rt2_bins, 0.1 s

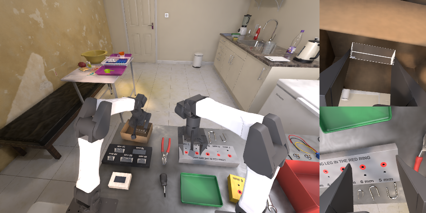R 273 -109 121, -6 -7 -100, -1 100 -7, 75. L 472 186 25, 33 -6 -94, 17 99 0, 69. Camera -74 8 658, 78 7 -62, 9 -100 0

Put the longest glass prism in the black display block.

0 128 128 128 128 128 128 0 125 129 129 129 131 129 28
